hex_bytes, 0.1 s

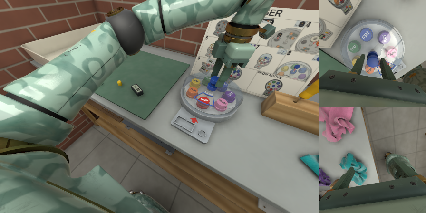R 543 112 -195, 0 100 0, -52 0 -85, 110. L 197 220 308, 0 100 0, -2 0 -100, 44. Base. Head 32 50. Camera 330, 0 77 64, 100 0 0

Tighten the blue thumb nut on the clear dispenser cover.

80080080080080080000080080080080080080098C800800800800800
